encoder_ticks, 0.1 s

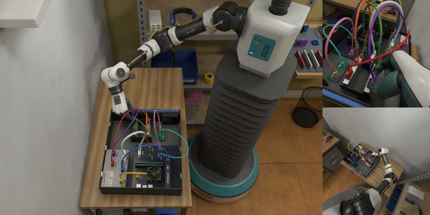R joints 9 53 80 93 -76 -34, 407 -428 128, -20 36 -91, 87 50 0, 10, tips 15 29 124, 15 62 125, 7 45 62, -10 43 56, -22 42 51. Torso joints 445. Base. Camera 978 82 1215, -51 -31 -81, -52 86 0
2148,2651,2959,3103,1183,1665,10,15,29,124,15,62,125,7,45,62,-10,43,56,-22,42,51,445,0,0,2048

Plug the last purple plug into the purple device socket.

2148,2652,2960,3102,1183,1667,0,17,52,116,19,38,116,6,45,62,-10,44,55,-21,41,51,445,0,0,2048
